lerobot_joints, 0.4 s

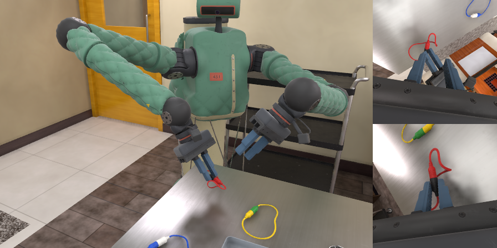R joints -52 125 39 106 112 -35 19, 823 -334 62, 38 39 -84, 33 -91 -27, 14. L joints 81 4 -65 65 100 -80 70, 885 -261 155, -16 -63 -76, 26 -77 58, 36. Torso joints 498. Camera 1547 -630 536, -89 27 -37, 29 96 0
{"right_j1.pos": -51.7, "right_j2.pos": 125.1, "right_j3.pos": 38.6, "right_j4.pos": 106.3, "right_j5.pos": 112.3, "right_j6.pos": -34.5, "right_j7.pos": 18.6, "right_grip.pos": 13, "left_j1.pos": 81.3, "left_j2.pos": 4.4, "left_j3.pos": -64.9, "left_j4.pos": 65.2, "left_j5.pos": 100.0, "left_j6.pos": -79.5, "left_j7.pos": 69.9, "left_grip.pos": 32, "t1.pos": 498.1}

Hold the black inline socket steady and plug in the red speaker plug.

{"right_j1.pos": -47.3, "right_j2.pos": 133.0, "right_j3.pos": 29.1, "right_j4.pos": 109.4, "right_j5.pos": 94.7, "right_j6.pos": -30.7, "right_j7.pos": 34.1, "right_grip.pos": 0, "left_j1.pos": 83.3, "left_j2.pos": 4.3, "left_j3.pos": -63.4, "left_j4.pos": 62.5, "left_j5.pos": 101.0, "left_j6.pos": -82.1, "left_j7.pos": 68.6, "left_grip.pos": 32, "t1.pos": 497.9}
